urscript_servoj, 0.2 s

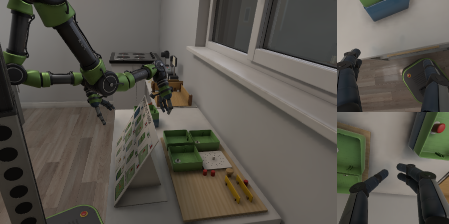R joints -19 22 74 -38 -100 -70, 615 -109 1019, 19 5 -98, 4 100 6, 17, tips 0 -18 146, 12 16 146, -12 17 147. L joints 2 -26 110 40 -87 33, 360 132 947, 51 -19 -84, -60 -77 -19, 126, tips 0 75 145, 12 -74 147, -12 -74 147. Torso joints 834. Base. Camera -21 -1022 1513, 53 74 -41, 83 -56 5
servoj([-0.3346, 0.3912, 1.2853, -0.6674, -1.7407, -1.2139]) # right
rq_move(220) # right
set_thumb([0.000, -0.018, 0.146]) # right
set_index([0.012, 0.016, 0.146]) # right
set_middle([-0.012, 0.017, 0.147]) # right
servoj([0.0359, -0.4474, 1.9154, 0.6972, -1.5144, 0.5681]) # left
rq_move(0) # left
set_thumb([0.000, 0.075, 0.145]) # left
set_index([0.012, -0.074, 0.147]) # left
set_middle([-0.012, -0.074, 0.147]) # left
set_torso([0.834])
set_base([0.000, 0.000, 0.0000])

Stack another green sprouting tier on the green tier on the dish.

servoj([-0.2323, 0.4511, 1.1825, -0.6354, -1.8394, -1.1615]) # right
